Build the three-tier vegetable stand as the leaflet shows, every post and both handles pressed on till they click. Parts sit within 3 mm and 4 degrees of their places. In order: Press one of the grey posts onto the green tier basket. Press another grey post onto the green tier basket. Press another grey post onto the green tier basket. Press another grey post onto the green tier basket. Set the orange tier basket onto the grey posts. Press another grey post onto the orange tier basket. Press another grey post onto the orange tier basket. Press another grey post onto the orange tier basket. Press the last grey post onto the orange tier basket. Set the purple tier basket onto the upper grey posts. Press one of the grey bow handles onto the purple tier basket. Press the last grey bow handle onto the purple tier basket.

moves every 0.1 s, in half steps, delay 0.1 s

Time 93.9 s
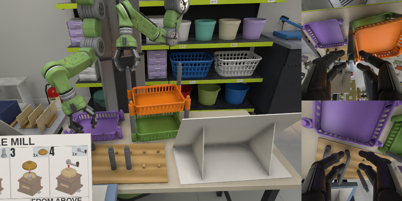C530 R424625417527596500590475536034t518475646i518525646m482525647r482475647e424559492 L468577461499593464599497490034t519525646i518475646m482478646r482522646e521556527

L503444494500502500500m500498500
L503460448500504500500
L505476412502504500500m500499500
L502488398502504500500
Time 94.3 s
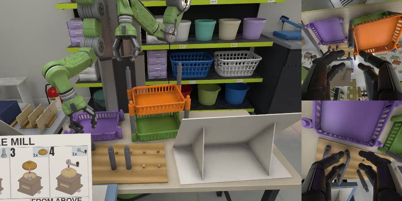C530 R425625417527596500590475536034t518475646i518525646m482525647r482475647e424559492 L469566458498593464599498488034t519525646i518475646m482475646r482524646e517550524

L503496394500504500500
L505500392498504500500
L507500394498504502500
L506498396498504502500
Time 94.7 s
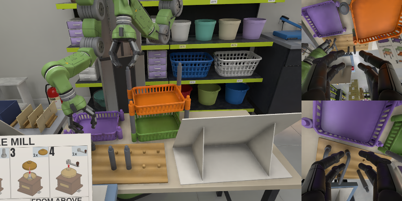C530 R424625417527596500590475536034t518475646i518525646m482525647r482475647e424559492 L469564435497594466599498485034t519525646i518475646m482475646r482525646e506550510

L504508398498504502500
L504526404498504502500
L503548414498504500500
L503570428498504502500
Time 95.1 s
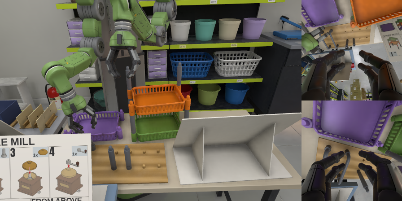C530 R424625417527596500590475536034t518475646i518525646m482525647r482475647e424559492 L470567413495594466598499483034t519525646i518475646m482475646r482525646e501549493

L504584442498504502500
L503592450498504502500
L501594454498504502500
L502596456498504502500
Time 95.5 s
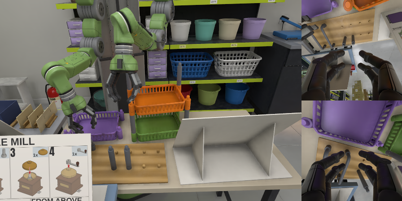C530 R424625417527596500590475536034t518475646i518525646m482525647r482475647e424559492 L471584398494594467598499480034t519525646i518475646m482475646r482525646e500552487

L502596458498504502500
L500594458498504504500
L499580466498504504500
L500560480
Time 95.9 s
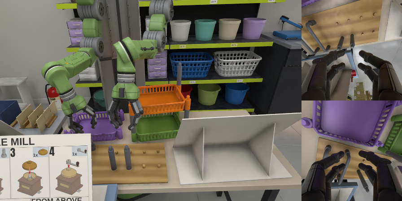C530 R424625417527596500590475536034t518475646i518525646m482525647r482475647e424559492 L471605388493594468597500477034t519525646i518475646m482475646r482525646e500552481

L501536492
L500514500
hold
hold
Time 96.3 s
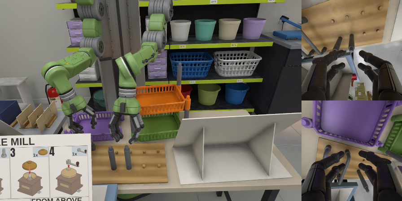C530 R424625417527596500590475536034t518475646i518525646m482525647r482475647e424558492 L471614384491594468597500476034t519525646i518475646m482475646r482525646e500552479

hold
L498520496498502500500
L495538489t500499500i500502500m500502500r500498500
L495544487t500497500i500505499m500505499r500495499
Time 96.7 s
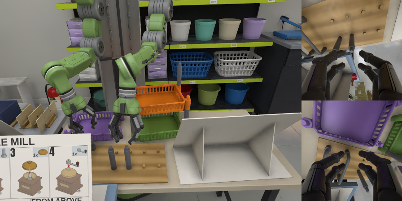C530 R424625417527596500590475536034t518475646i518525646m482525647r482475647e424559492 L471616384491594467597500475034t519525646i518475646m482475646r482525646e500552478

L495540487t500490497i500515495m500515495r500485495
L497538490t500497501i500503501m500503501r500497501
L499530492t500495501i500505502m500504502r500495502
L500516496t500501502i500495503m500499503r500500503
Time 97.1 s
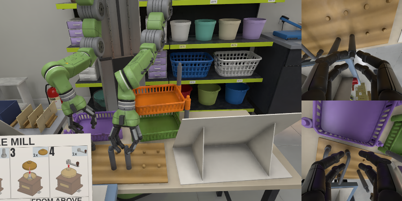C530 R424625417527596500590475536034t518475646i518525646m482525647r482475647e424559492 L470625381491594467597500475018t519518645i518484644m482485644r482515644e498549473

Lt500503500m500504500r500496500
Li500496500m500505500r500496500
Lt500487495i500520492m500517493r500483492
Lt500498500i500504499m500501500r500498500
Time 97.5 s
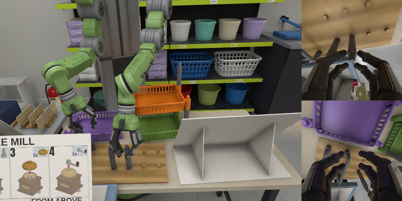C530 R424625417527596500590475536034t518475646i518525646m482525647r482475647e424558492 L470628380491594467597500475025t519521646i518480647m482486646r482514647e498548472

Lm500499501r500501501
Lt500490496i500516494m500513495r500488495
Lt500477489i500532483m500530482r500470482
L502496504t500471484i500539475m500536474r500465474
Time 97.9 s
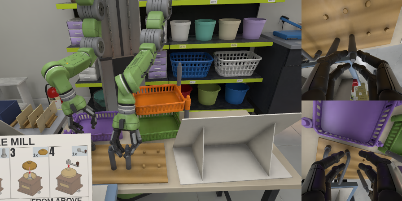C530 R424625417527596500590475536034t518475646i518525646m482525647r482475647e424558492 L470628380491594467597500475017t519518646i518485646m482493645r482507645e498548472

L502476504i500537476m500533475r500467475
L507454507500498500500t500472485i500538476m500534475r500466475
L526444521500494500500
L549444537500490500500
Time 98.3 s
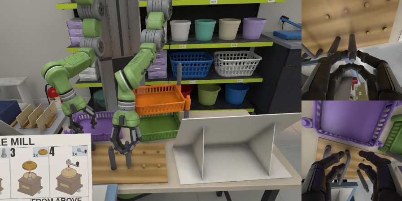C530 R424625417527596500590475536034t518475646i518525646m482525647r482475647e424558492 L470623380491594466597500475013t519516645i518486645m482495643r482504643e498549474

L566444547500488500500
L575444552500486500500
L577444554500484498500
L577444554502484498500
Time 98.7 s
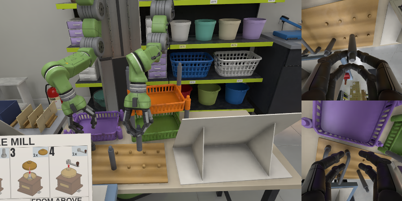C530 R424625417527596500590475536034t518475646i518525646m482525647r482475647e424558492 L483610389494594465599500484013t519515645i518486645m482495644r482504643e505556486

L575444554502486498500
L575444554502486500500
L577444554502486500500
L577444556500486498500
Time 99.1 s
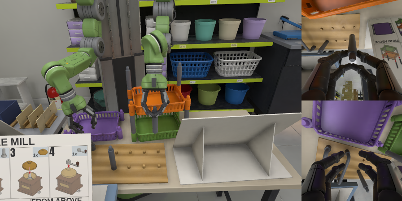C530 R424625417527596500590475536034t518475646i518525646m482525647r482475647e424559492 L499598401498594465600501495013t519515645i518486645m482495644r482504643e510558497

L577444556500484498500
L577444554502484498500
L577444554502486498500
L575446554502486498500
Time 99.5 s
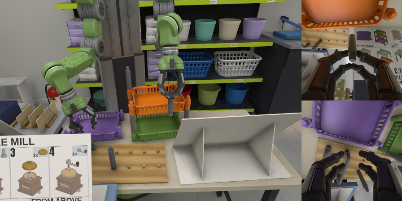C530 R424625417527596500590475536034t518475646i518525646m482525647r482475647e424559492 L516586413502593464600501506013t519515645i518486645m482495644r482504643e514558506

L573446554502486500500
L569450549502486500500
L553472537502488498500
L534494524502492498500
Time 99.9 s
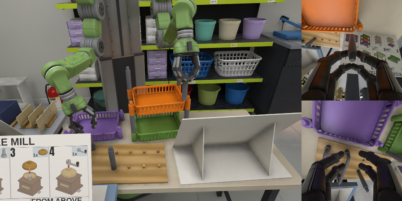C530 R424625417527596500590475536034t518475646i518525646m482525647r482475647e424559492 L532574424505594465599501516013t519515645i518486645m482495644r482504643e516555510

L517502512
hold
hold
hold
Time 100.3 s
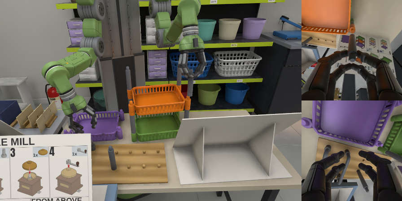C530 R424625417527596500590475536034t518475646i518525646m482525647r482475647e424559492 L537574427506594466598500519013t519515645i518486645m482495644r482504643e516555512

L496498518
L495496530
L496498524
L497502510
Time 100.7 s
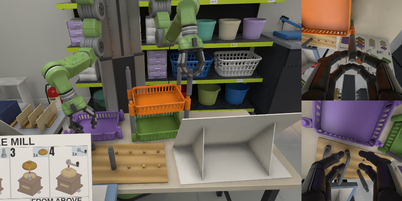C530 R425625417527596500590475536034t518475646i518525646m482525647r482475647e424559492 L536573430506594466598500519013t519515645i518486645m482495644r482504643e515555514

L500510502
L500516500
L500518500
L500516502
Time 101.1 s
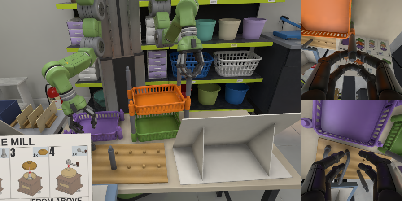C530 R424625417527596500590475536034t518475646i518525646m482525647r482475647e424559492 L536575431506594466598500519013t519515645i518486645m482495644r482504643e515556516

hold
hold
hold
L500500502
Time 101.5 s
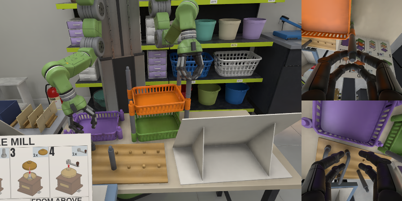C530 R424625417527596500590475536034t518475646i518525646m482525647r482475647e424559492 L536578431506594466598500519013t519515645i518486645m482495644r482504643e514557517

hold
L500506502
L500510502
L500512502
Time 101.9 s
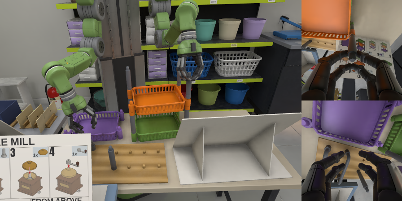C530 R424625417527596500590475536034t518475646i518525646m482525647r482475647e424559492 L536579431506594466598500519013t519515645i518486645m482495644r482504643e514557517

L500514502
L500514502
L500518502
L500522502
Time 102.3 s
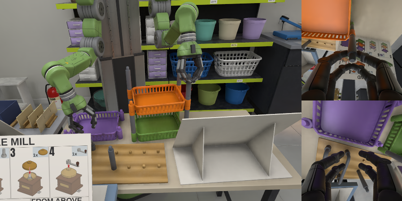C530 R424625417527596500590475536034t518475646i518525646m482525647r482475647e424558492 L536580430507594466598500519013t519515644i518486645m482495644r482504643e514557518

L500524502
hold
hold
L499508506
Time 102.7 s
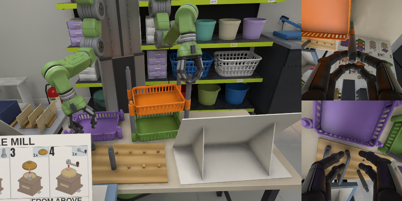C530 R424625417527596500590475536034t518475646i518525646m482525647r482475647e424558492 L536580430507594466598500519013t518515644i518486645m482495644r482504643e514558517

L499496506
L499490506
L499486506
L500488504
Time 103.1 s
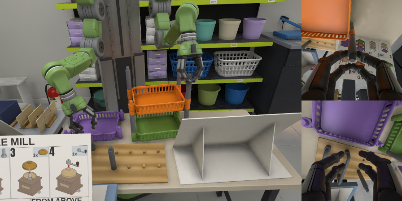C530 R425625417526596500590475536034t518475646i518525646m482525647r482475647e424559492 L536579430506594467598500519013t519515645i518486645m482495644r482504643e514557517

hold
hold
hold
hold
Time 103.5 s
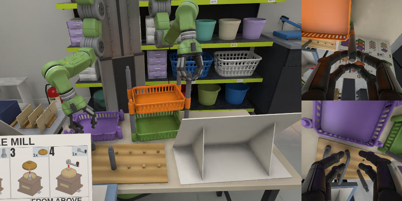C530 R424625417527596500590475536034t518475646i518525646m482525647r482475647e424559492 L536578431506594466598500519013t519515645i518486645m482495644r482504643e514557517

hold
hold
L500496502
hold
hold
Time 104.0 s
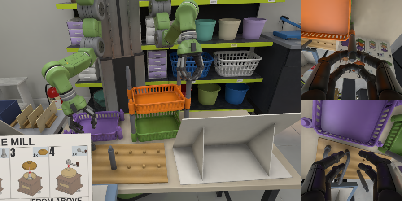C530 R424625417527596500590475536034t518475646i518525646m482525647r482475647e424559492 L536578430506594466598500519013t519515645i518486645m482495644r482504643e514557517

Li500539475
hold
L500502502t500486494i500522490m500519490r500481490
L500506502t499500500i500501500m500501500r500499500
L500508502t500501500i500499500m500499500r500501500
Lt500501500i500499500
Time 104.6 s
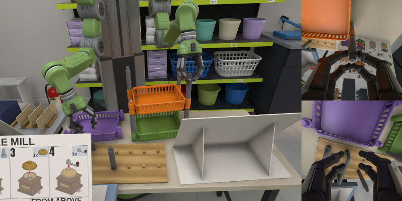C530 R424625417527596500590475536034t518475646i518525646m482525647r482475647e424559492 L536579430506594466598500519015t518517645i518486646m482494644r482505644e514557517

Lt501501499i500499499m500499499r500501499
Lt500502499i500498499m500498499r500502499
L500498504t500508500i500492500m500487501r500513501
Lt500511501i500491501m500485502r500515502
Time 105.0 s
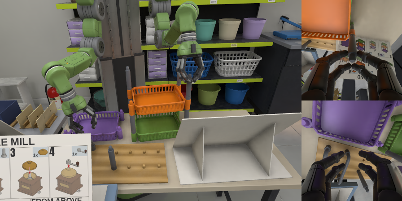C530 R424625417527596500590475536034t518475646i518525646m482525647r482475647e424559492 L536580430506594466598500519021t519519645i518483645m482492644r482507644e514557517

L497486508t500506501i500494501m500487502r500514502
L497466514t500500502r500508502
L496448518500502500500t500497501m500496501
L496438518500504500500
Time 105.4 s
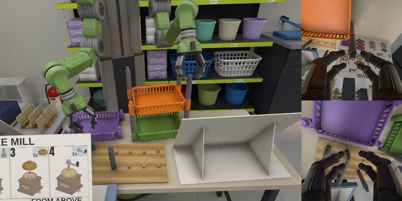C530 R425625417527596500590475536034t518475646i518525646m482525647r482475647e424559492 L535576432507594466598500519036t519527646i518475646m482477646r482523646e514556517

L479444504500506500500r500501500
L448460477502508500500
L424476454502510500500
L413488445500510500500
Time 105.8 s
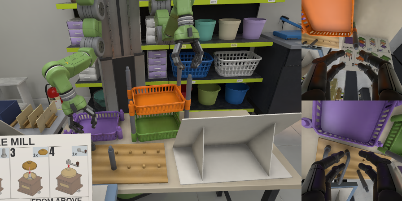C530 R424625417527596500590475536034t518475646i518525646m482525647r482475647e424559492 L530565431505594466599500515034t519525647i518475646m482475646r482525647e515551514

L409496443500512500500
L409500445500512500500
L409500445498512502500
L409498445498512502500
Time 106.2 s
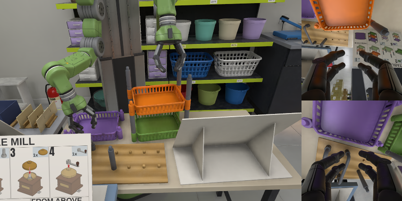C530 R424625417526596500590475536034t518475646i518525646m482525647r482475647e424559492 L510563419503594467600499507034t519525647i518475646m482475646r482525647e512550502

L409498447498512502500
L411500447498510502500
L413512447498510502500
L419534450498510502500
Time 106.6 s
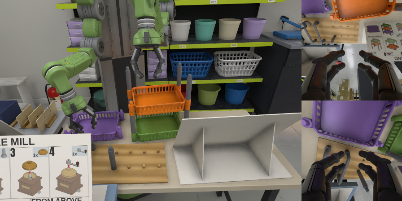C530 R424625417526596500590475536034t518475646i518525646m482525647r482475647e424559492 L490564406500594466600499499034t519525647i518475646m482475646r482525647e506548490

L430558457498512502500
L441574464498514502500
L447584470498514502500
L452590473498512502500
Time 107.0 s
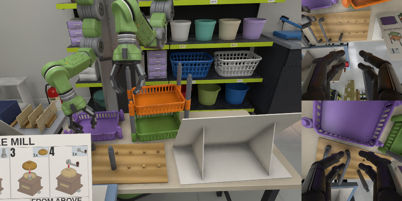C530 R424625417527596500590475536034t518475646i518525646m482525647r482475647e424559492 L474575396498594467599499490034t519525647i518475646m482475646r482525647e499549483

L456592473498510502500
L456592473498510504500
L456592473498512504500
L460590476498510502500
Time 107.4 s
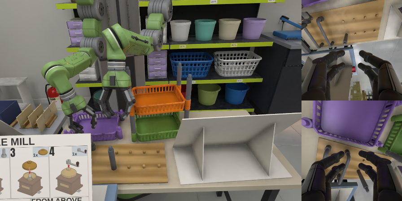C530 R424625417527596500590475536034t518475646i518525646m482525647r482475647e424558492 L464595390495594468598499482034t519525647i518475646m482475646r482525647e496550480

L468578481496508502500
L479558488496506502500
L490536495498504502500
hold
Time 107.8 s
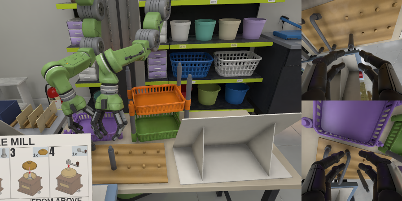C530 R424625417527596500590475536034t518475646i518525646m482525647r482475647e424559492 L456612385493594467597499476034t519525647i518475646m482475646r482525647e493549476

L502502502
hold
hold
L500518496
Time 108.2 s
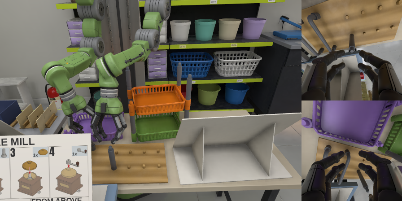C530 R424625417527596500590475536034t518475646i518525646m482525647r482475647e424558492 L456614385492594467597499475034t519525647i518475646m482475646r482525647e493549476

L499538490t500498500i500502500m500502500r500498500
L499546486t500495499i500506499m500507499r500493499
L499544486t500498500i500501500m500502500r500498500
L497538490t500494500i500505500m500505500r500494500
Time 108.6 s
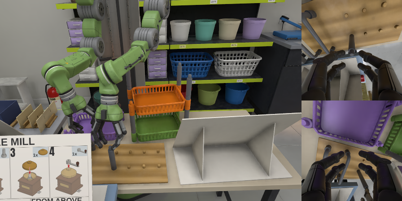C530 R424625417527596500590475536034t518475646i518525646m482525647r482475647e424559492 L455621382492594467597499475030t519523646i518477646m482477646r482523646e491547472

L497530492t500490501i500509501m500509501r500491501
L498514496t500494498i500509498m500509497r500491497
L502502502t500484493i500524490m500525489r500476489
Lt500475485i500537477m500534478r500466478
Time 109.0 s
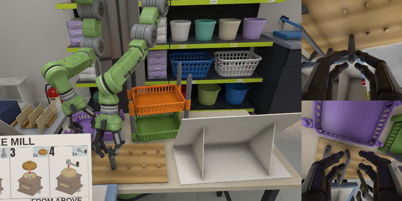C530 R424625417527596500590475536034t518475646i518525646m482525647r482475647e424558492 L455627380492594467597499475018t519516647i518482647m482486646r482514646e489542467

Lt500471484i500540475m500531479r500469479
Lt500471484i500540475m500529481r500471481
hold
L500498502
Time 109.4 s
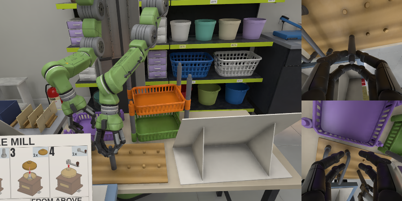C530 R424625417527596500590475536034t518475646i518525646m482525647r482475647e424558492 L455628380492594467597499475015t519515645i518484645m482495641r482505641e489543467

hold
L500494502
L502478502
L503458506
L510444519500498500500
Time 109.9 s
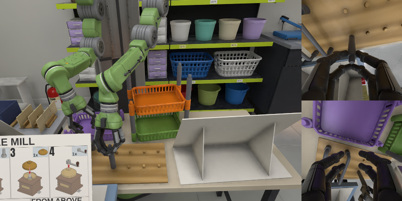C530 R424625417527596500590475536034t518475646i518525646m482525647r482475647e424558492 L455625380492594467597499475015t519515645i518484645m482495642r482505642e490543468

L516434536500496500500
L523428551500494500500
L526424559500492500500
L526424561500492500500
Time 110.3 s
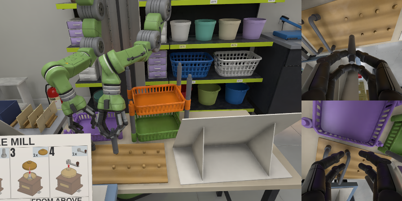C530 R424625417527596500590475536034t518475646i518525646m482525647r482475647e424558492 L459610388493594466598500478015t519515645i518484645m482495642r482505642e494551478

L528424561502494500500
L528424561502494498500
L528422561502492498500
L528424561502492498500
